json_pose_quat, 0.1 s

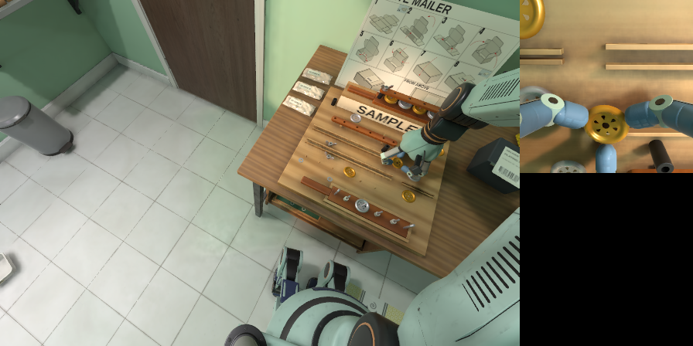R 442 -89 32, 0 0 -100, 67 75 0, 35, tips 0 -25 133, 22 13 133, -23 13 133. Base. Camera 37 228 615, 39 12 -91, 29 -96 0
{"arm": {"position": [0.442, -0.089, 0.032], "rotation": [0.000, -0.356, -0.935, 0.001], "gripper": 0.035, "thumb": [0.000, -0.025, 0.133], "index": [0.022, 0.013, 0.133], "middle": [-0.023, 0.013, 0.133]}, "base": [0.000, 0.000, 0.000]}

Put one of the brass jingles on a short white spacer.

{"arm": {"position": [0.441, -0.089, 0.034], "gripper": 0.028, "thumb": [0.000, -0.023, 0.131], "index": [0.019, 0.011, 0.131], "middle": [-0.019, 0.011, 0.131]}, "base": [0.000, 0.000, 0.001]}
